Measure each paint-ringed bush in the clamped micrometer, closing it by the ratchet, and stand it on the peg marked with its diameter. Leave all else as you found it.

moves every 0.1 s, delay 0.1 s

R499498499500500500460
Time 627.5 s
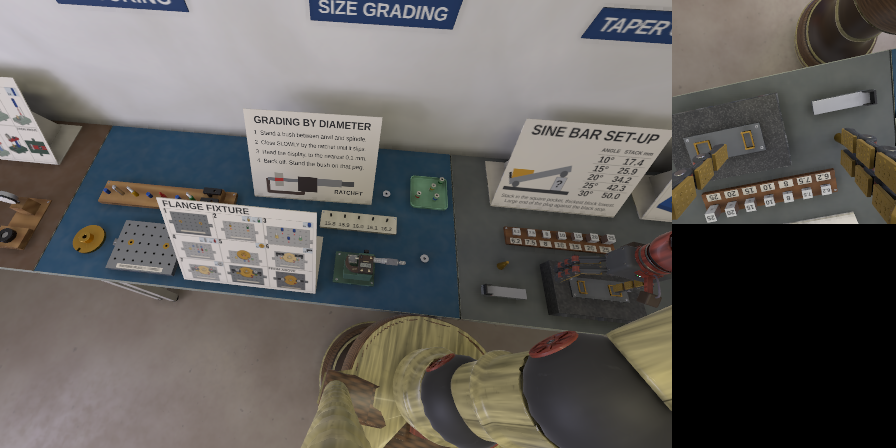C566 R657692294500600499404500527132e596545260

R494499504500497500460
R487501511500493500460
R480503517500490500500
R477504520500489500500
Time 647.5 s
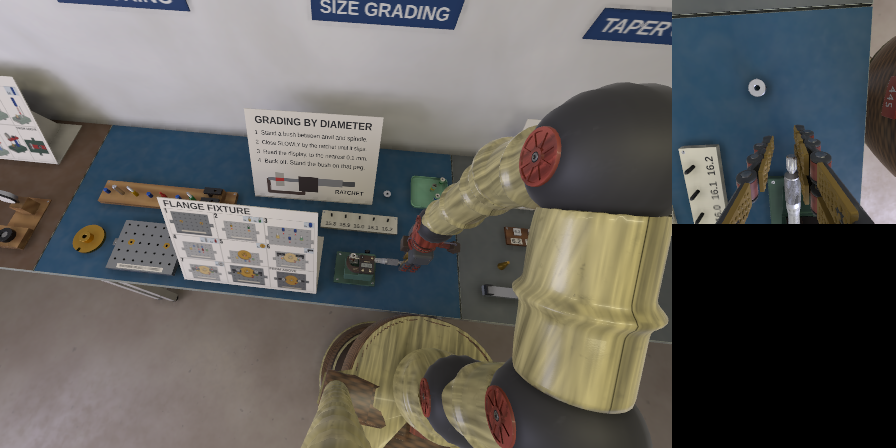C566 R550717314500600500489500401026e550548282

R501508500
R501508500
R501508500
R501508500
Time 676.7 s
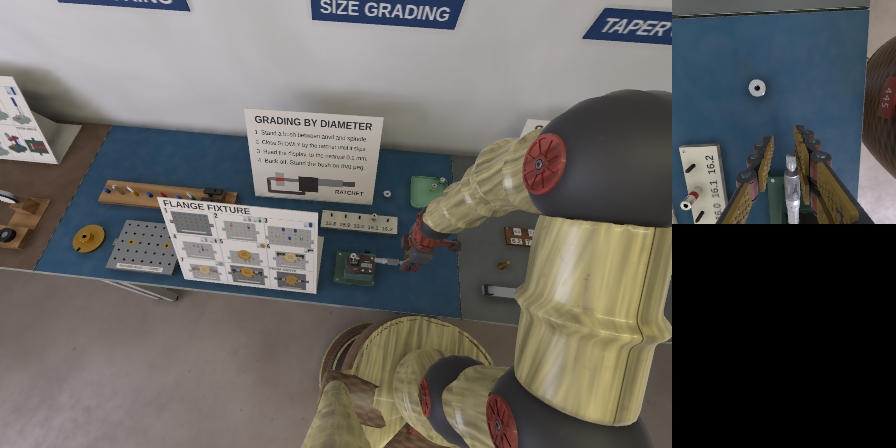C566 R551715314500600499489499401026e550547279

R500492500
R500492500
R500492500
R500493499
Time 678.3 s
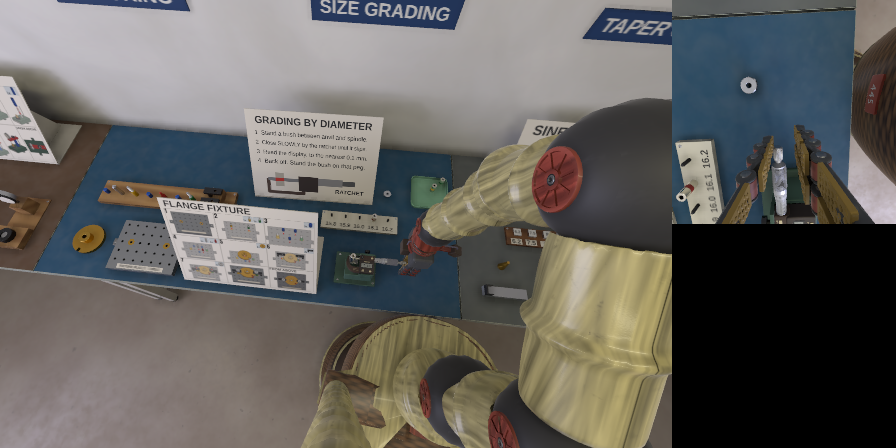C566 R549713310500600500489500401026e549545275

R501505497
R501505497
R501504497
hold
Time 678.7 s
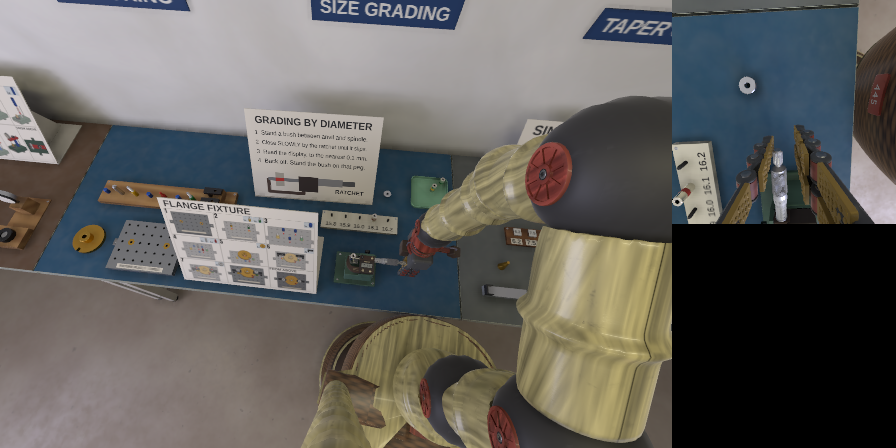C566 R549715309499600499489499401026e549546277

hold
hold
hold
R500496497
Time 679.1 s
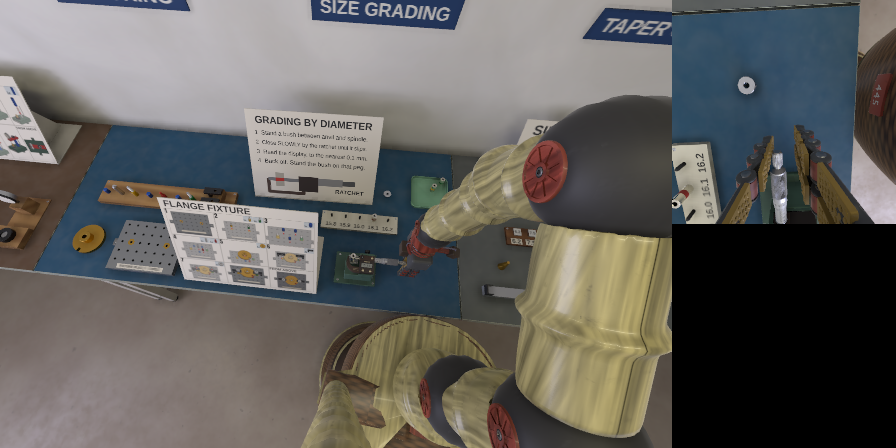C566 R549716309499600499489499401026e549547277

R500493497
R501491497
R501491497
R501491497
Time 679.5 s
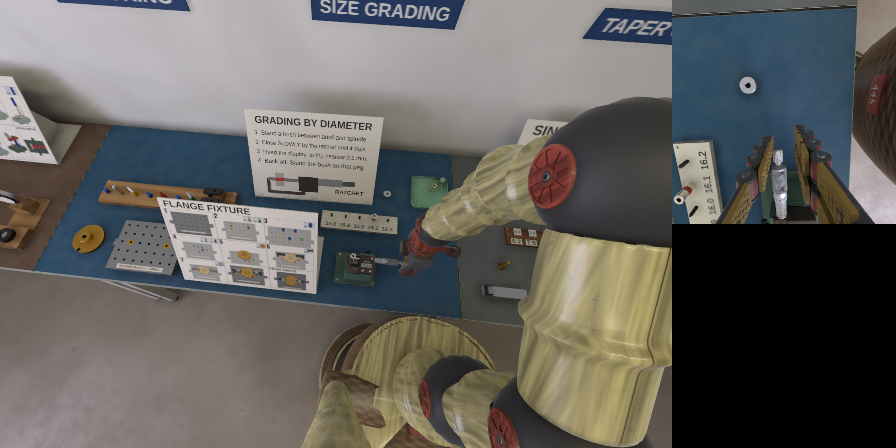C566 R549713309499600499489499401026e549545275

R501492498
R502494501
R503497505
R504498510
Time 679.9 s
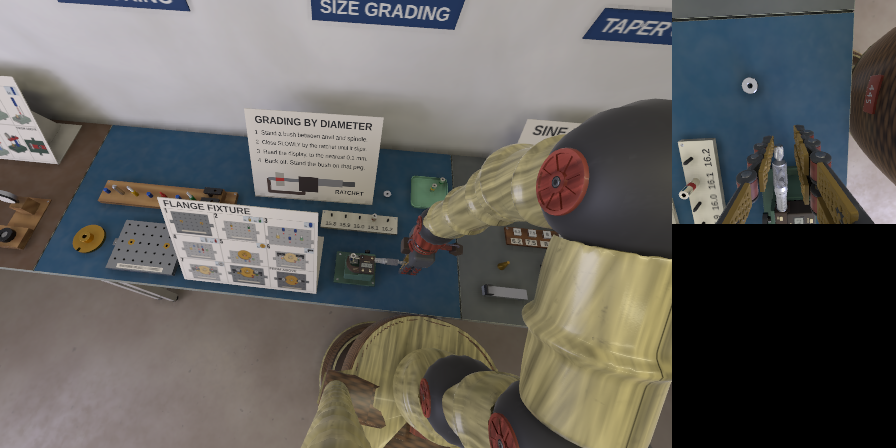C566 R549711310499600499489499401026e549544274

R504499511
R503502506
R502505501
R501507500
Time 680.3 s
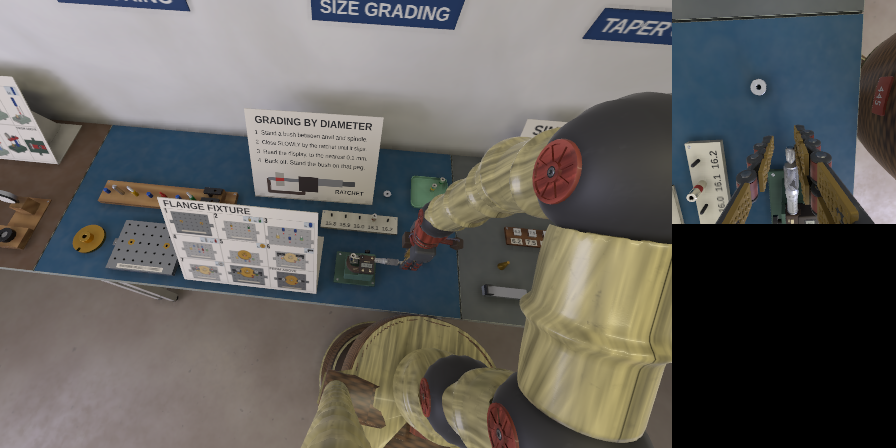C566 R551712313499600498489498401026e550545276

R501509500
R501510501
R501510501
R501509501
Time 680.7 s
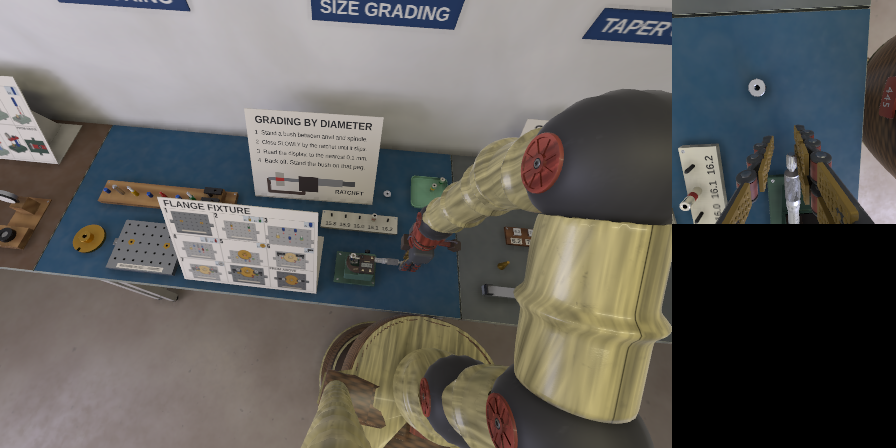C566 R551716314499600498489498401026e550548280

R501509500
R501509501
R501509501
R501508501
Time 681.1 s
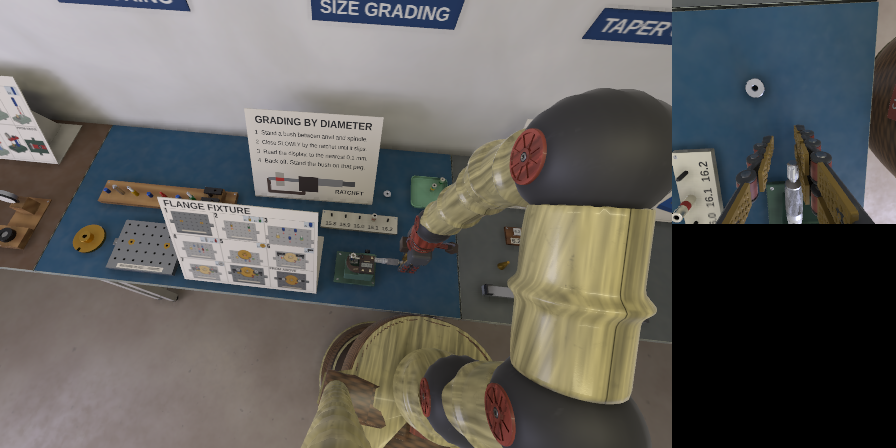C566 R551721314499600499489499401027e550551284

R501506500
R500503496
R498500491
R496499486
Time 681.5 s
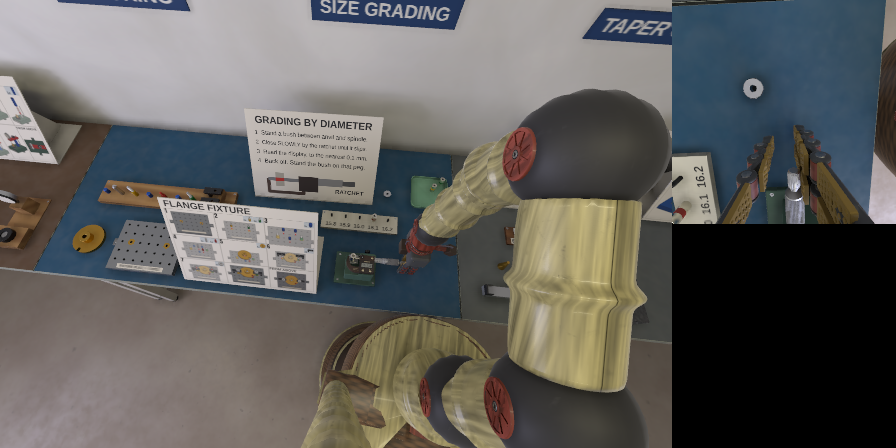C566 R550724313499600499489499401026e550553286

R496498486
R498495490
R500492496
R501489498
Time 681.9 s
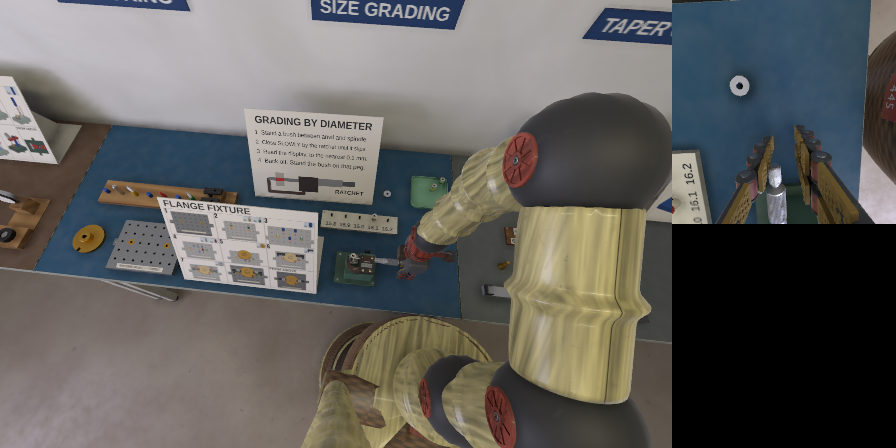C566 R549723309499600499489499401026e549552284

R501488497
R500488497
R500488497
R500488497
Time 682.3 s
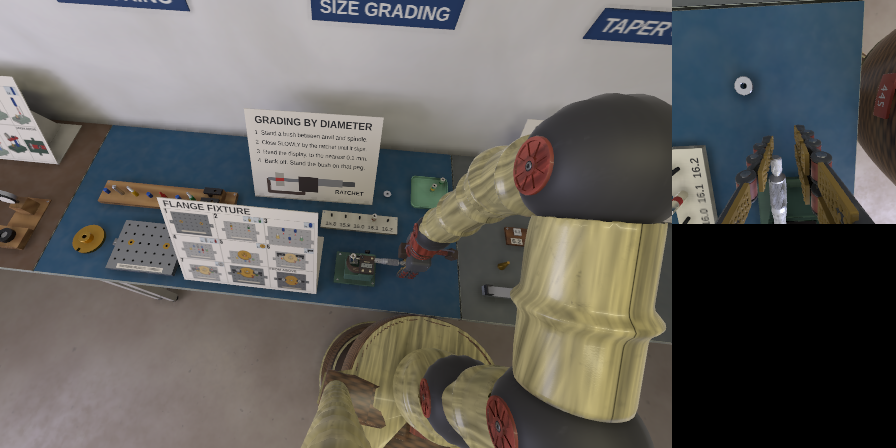C566 R549718309499600499489499401027e549549280

R500488497
R500488498
R500488497e499493496
R500488497
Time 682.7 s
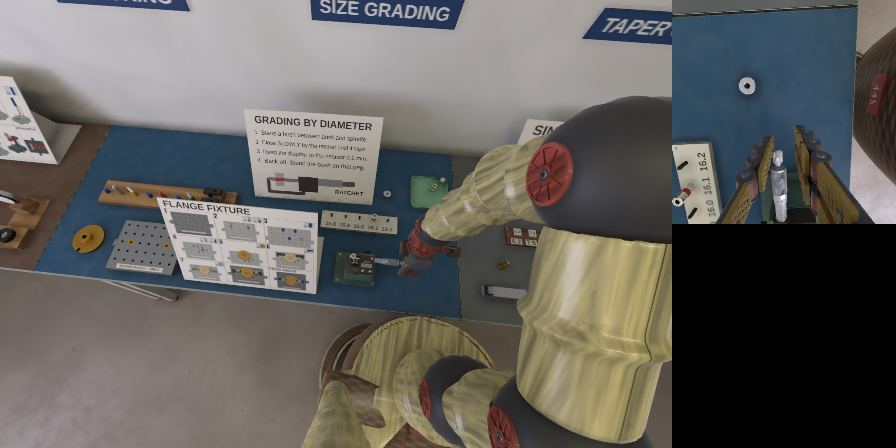C566 R549714309499600499489499401027e549546276

R500488497
R500487500
R500486502
R500490502
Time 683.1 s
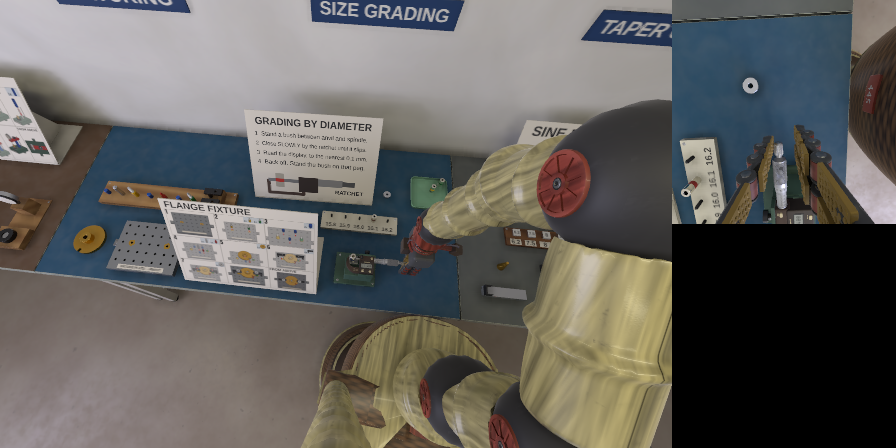C566 R549710310500600499489499401026e549543273

hold
hold
hold
hold
